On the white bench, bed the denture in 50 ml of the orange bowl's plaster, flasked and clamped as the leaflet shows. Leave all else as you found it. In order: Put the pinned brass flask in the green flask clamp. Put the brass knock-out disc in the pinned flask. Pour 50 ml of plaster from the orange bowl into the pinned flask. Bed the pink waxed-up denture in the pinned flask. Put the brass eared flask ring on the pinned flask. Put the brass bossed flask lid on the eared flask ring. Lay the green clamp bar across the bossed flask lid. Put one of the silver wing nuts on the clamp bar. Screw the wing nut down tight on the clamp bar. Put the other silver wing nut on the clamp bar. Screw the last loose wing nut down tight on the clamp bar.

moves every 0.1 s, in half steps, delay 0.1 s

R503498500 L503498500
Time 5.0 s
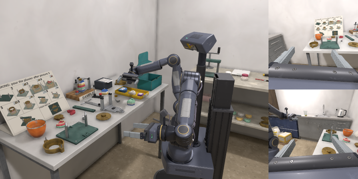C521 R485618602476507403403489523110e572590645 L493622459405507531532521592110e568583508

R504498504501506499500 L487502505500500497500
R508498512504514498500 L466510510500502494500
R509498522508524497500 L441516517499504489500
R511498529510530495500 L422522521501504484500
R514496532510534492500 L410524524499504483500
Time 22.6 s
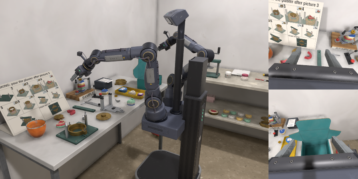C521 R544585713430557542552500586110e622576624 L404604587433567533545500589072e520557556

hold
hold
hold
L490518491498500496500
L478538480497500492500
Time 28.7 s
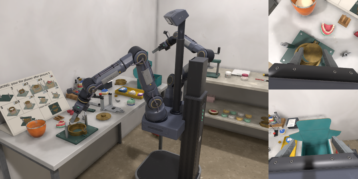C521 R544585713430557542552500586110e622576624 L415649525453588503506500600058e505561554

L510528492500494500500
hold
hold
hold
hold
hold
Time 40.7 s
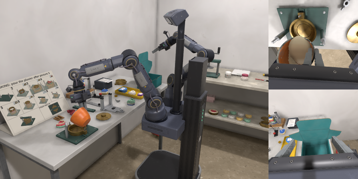C521 R544585713430557542552500586110e622576624 L428641530519596479560505580008e493566553

hold
L501498501497500497500
hold
L500496503497500497500
hold
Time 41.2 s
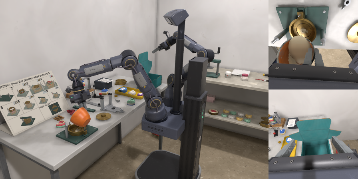C521 R544585713430557542552500586110e622576624 L428641530521595478560505580008e491566554

L500498503497500497500
hold
L501498501497500497500
hold
L501498501497500497500
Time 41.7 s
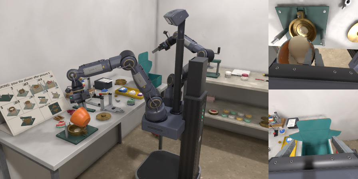C521 R544585713430557542552500586110e622576624 L428641530523594476561505579008e490567554

hold
L501496501497500497500
L501496501
hold
hold
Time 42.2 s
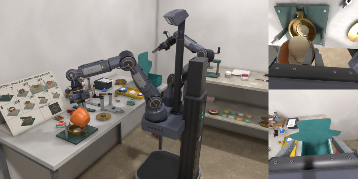C521 R544585713430557542552500586110e622576624 L428641530525594475561505579008e489567554

hold
hold
hold
hold
L503496500
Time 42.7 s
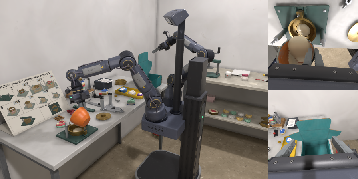C521 R544585713430557542552500586110e622576624 L428641530525594475561505579008e489567554

hold
hold
L501498501
hold
hold
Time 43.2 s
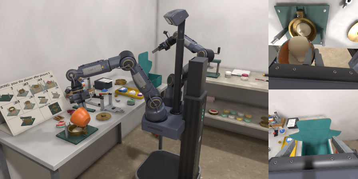C521 R544585713430557542552500586110e622576624 L428641530525594475561505579008e489567554

L501496501499500499500
hold
L501498501497500497500
hold
L500498503497500497500
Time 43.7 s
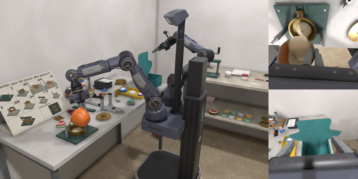C521 R544585713430557542552500586110e622576624 L428641530527593474561505579008e488568554

L500496503497500497500
hold
L501498501497500497500
hold
L500498500497500497500
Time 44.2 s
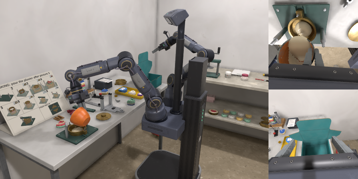C521 R544585713430557542552500586110e622576624 L428641530529592473561504579008e487569554

L500496500497500497500
L501498501
L501498501497500497500
hold
hold
